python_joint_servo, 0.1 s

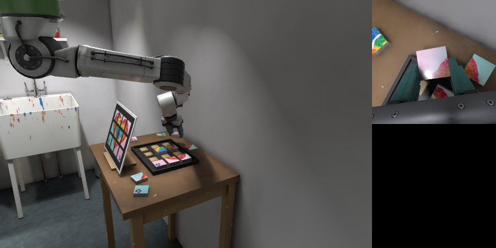R joints 50 84 -115 83 -112 39 36, 922 -51 71, 48 10 -87, 20 -98 0, 49. Torso joints 502. Base. Camera -35 -734 525, 79 52 -32, 55 -84 1
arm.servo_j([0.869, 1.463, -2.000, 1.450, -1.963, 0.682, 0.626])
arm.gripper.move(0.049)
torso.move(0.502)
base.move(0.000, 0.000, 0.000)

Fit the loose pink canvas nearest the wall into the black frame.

arm.servo_j([0.927, 1.465, -2.025, 1.456, -1.784, 0.609, 0.289])
arm.gripper.move(0.039)
